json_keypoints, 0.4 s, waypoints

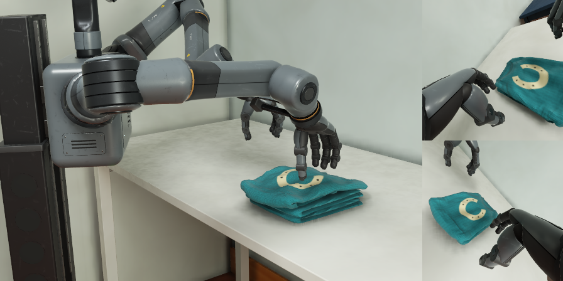R 545 -257 146, 3 3 -100, 62 78 4, 66, tips 17 5 124, 28 90 125, 6 85 125, -16 87 121. L 476 10 160, 5 0 -100, -99 -12 -5, 58, tips 17 -9 124, 27 -83 125, 6 -84 125, -16 -83 121. Base. Camera 282 -1392 507, 4 97 -25, 100 -5 -3
{"right": {"points": [542.0, -261.0, 265.9, 518.4, -290.9, 144.2, 571.7, -223.3, 147.7], "thumb": [17.0, 4.8, 123.8], "index": [27.5, 90.3, 125.3], "middle": [5.6, 84.8, 124.6], "ring": [-16.2, 86.8, 121.1]}, "left": {"points": [470.2, 10.1, 279.6, 437.5, 5.3, 157.8, 514.6, 14.8, 161.6], "thumb": [17.2, -9.4, 123.7], "index": [26.9, -83.5, 124.8], "middle": [5.6, -83.9, 124.7], "ring": [-15.8, -82.9, 121.1]}, "base": [0.0, 0.0, 0.000]}

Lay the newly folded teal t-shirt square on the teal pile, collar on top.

{"right": {"points": [526.8, -239.1, 246.6, 509.8, -261.6, 125.0, 551.0, -206.9, 128.5], "thumb": [17.0, 14.4, 123.8], "index": [26.5, 79.3, 124.8], "middle": [5.6, 78.6, 124.6], "ring": [-15.9, 78.9, 121.1]}, "left": {"points": [448.8, -45.3, 261.5, 423.8, -50.7, 139.9, 487.4, -38.9, 143.5], "thumb": [17.2, -20.2, 122.8], "index": [26.3, -76.1, 124.3], "middle": [5.6, -77.8, 124.2], "ring": [-15.7, -78.2, 121.1]}}
